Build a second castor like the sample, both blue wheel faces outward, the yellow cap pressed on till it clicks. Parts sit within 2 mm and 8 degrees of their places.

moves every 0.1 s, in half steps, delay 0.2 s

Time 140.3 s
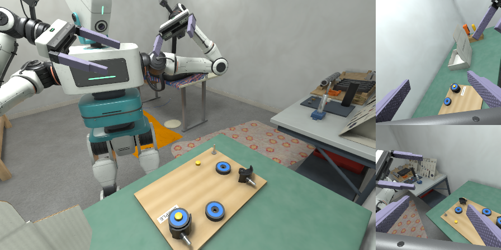C531 R443521396592537512497537407128e346555358 L486515415495534406412543520128e536550491

hold
B500500505
B500500519
B500500537
L502500503 B500500552
B500500560
R501500502 B500500561
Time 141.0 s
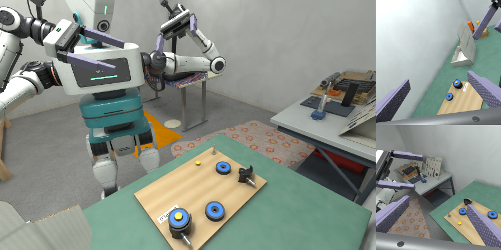C531 R448521400591537520505537407128e352555355 L490515422503534406411543513128e535550499

B500500555
B500500542
B500500525
R499500498
L498500496
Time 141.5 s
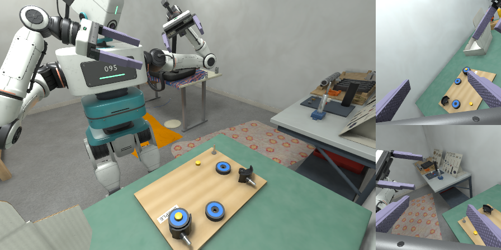C531 R460521411585537537523537410128e376555347 L497515441521534408410543495128e525550526

R499500498
hold
hold
R511518486499502503500
R524538470496506506500
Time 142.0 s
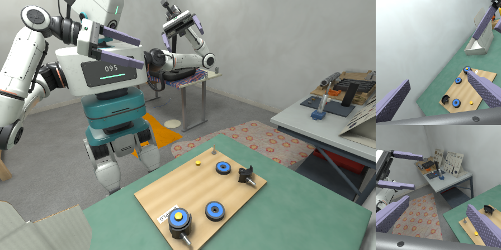C531 R460521411585537537523537410128e378555347 L497515441521534408410543495128e524550528

R538558452493510510500
R547570442491512510500
R550578436490512513500
R550580436490514513500
R550578436490514513500
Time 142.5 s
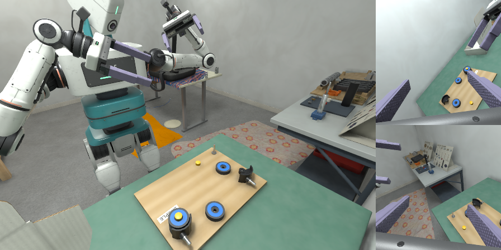C531 R470535400584545529514534407128e376560347 L497515441521534408410543495128e524550528

R549578437490514513500
R549576437490514513500
R549576437490514513500
R550578436490512511500
R550578436491512510500
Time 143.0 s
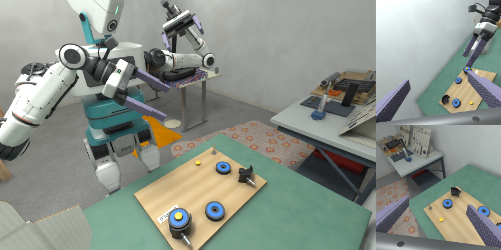C531 R483557382580558514498526404128e376565349 L497515441522534408410543495128e524550528

R549576437492514512500
R549576437490514513500
R549574437490514511500
R548574435490514511491
R549574437490514513500
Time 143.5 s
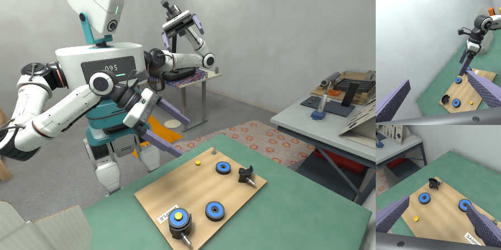C531 R497578365574568500484517403128e381568351 L497515441522534408410543495128e524550528

R549574437492514512472
R549574437491514510500
R549576437490514511460
R547578444491512510500
R541578454492510508500
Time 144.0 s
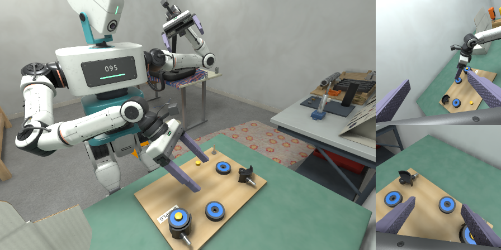C531 R511602345563576484469505405085e396568358 L497515441522534408410543495128e524550528

R528568470
R518550486
R509528496
R504508500500502500497
R503498501498502501497
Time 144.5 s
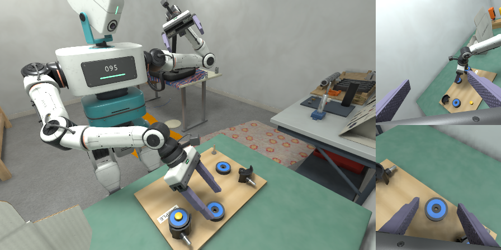C531 R518618338559578479465500406085e404569364 L497515441522534408410543495128e524550528

hold
hold
hold
hold
R504516498502498499494
R508532499502498499493
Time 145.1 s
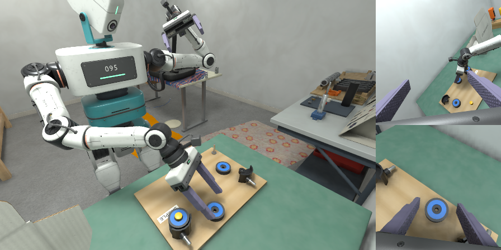C531 R518618338559578477464500407082e405569365 L497515441521534408410543495128e524550528

R507540501
R505536502
R502522499
hold
hold
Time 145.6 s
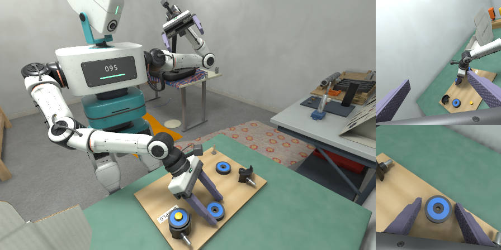C531 R520626338559578479465500406075e406571368 L497515441521534408410543495128e524550528

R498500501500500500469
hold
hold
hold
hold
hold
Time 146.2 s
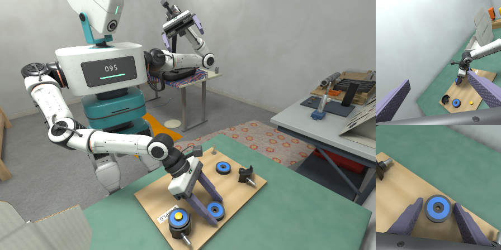C531 R520626338559578479465500406059e406572368 L497515441521534408410543495128e524550528

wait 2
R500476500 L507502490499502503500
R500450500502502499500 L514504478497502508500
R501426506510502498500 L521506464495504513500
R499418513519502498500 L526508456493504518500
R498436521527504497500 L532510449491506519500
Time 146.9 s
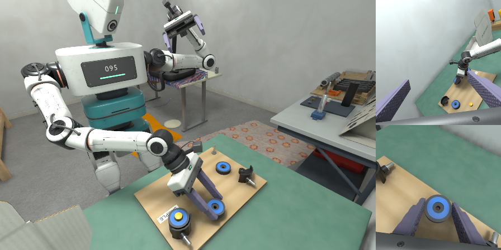C531 R520621338559578478465501406059e406570366 L498516439520533408409541495128e524552527

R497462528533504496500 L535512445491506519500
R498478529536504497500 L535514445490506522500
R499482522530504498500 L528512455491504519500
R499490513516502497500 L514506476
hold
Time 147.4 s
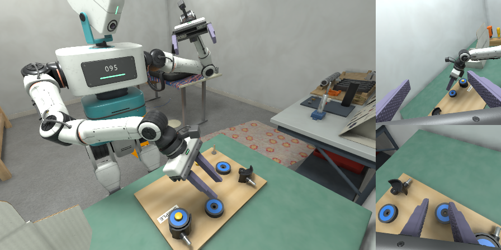C531 R519606344561579497462526411044e406564364 L507519425508529405403522498128e524562522

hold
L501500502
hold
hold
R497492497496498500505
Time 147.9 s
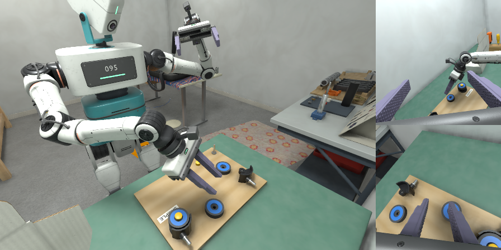C531 R519605346562578502461533414044e406565364 L509519422507527404402518499128e524564522

R493488494489496500519
R495514489479492503500
R500546485473490503532
R502562484469488503500
R502560484469488503506
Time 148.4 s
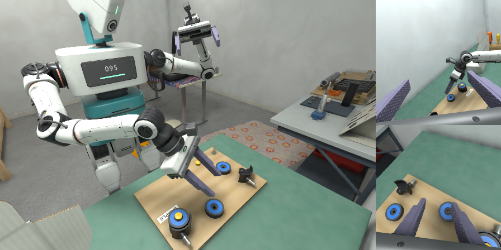C531 R518605344561579497464525410063e404565363 L509519422507527404402518498128e524565522

R501546487475490502500
R501534493483494501500
R502516495491496500500
hold
R500500500
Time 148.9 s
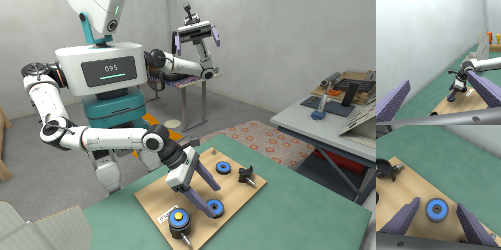C531 R518620341560578483473500404083e404570364 L509519422507527404402518498128e524564522

hold
R500502500500502500493
R503514501
R506526504500500500492
R505530502
R503528501
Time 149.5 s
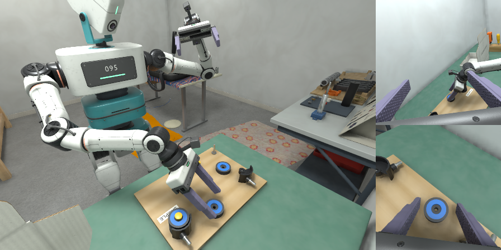C531 R519621340561578483473500404076e404570365 L509519422507527404402518498128e524564522

R502518499500502500500
hold
hold
R498498501500500500469
hold
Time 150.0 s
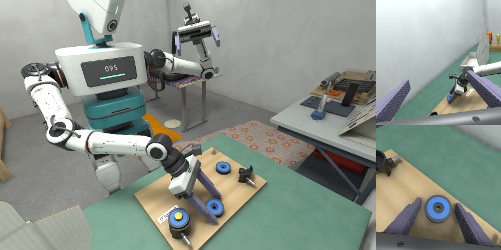C531 R520627341561578482472500404075e405572367 L509519422507527404402518498128e524564522

hold
hold
hold
hold
hold
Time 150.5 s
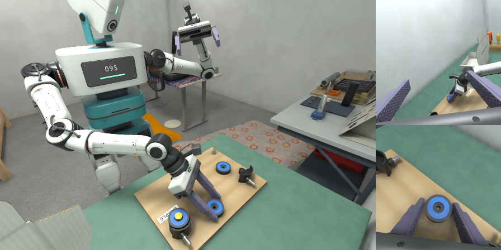C531 R520626341561578482472500404059e405572367 L509519422507527404402518498128e524564522

hold
R500478500 L503504492499502503460
R500452500502500499500 L503508483500504504460
R498426505511502500500 L507512475499506507460
R494418511519504498500 L508516468498508510500
R491436515527506497500 L511522460497510512475
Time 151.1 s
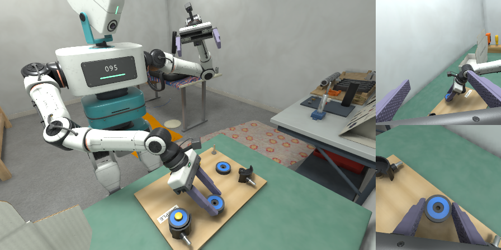C531 R520619341561578483472501404058e405570365 L509521419504527404401516500120e524565521

R491464519534506498500 L511524456495512513500
R490476522536506497500 L512526453495512513500
R490478522536506497500 L511528456495510513500
R490480522536508497500 L507530457493510514500
R490480522536508497500 L505532458491510515500
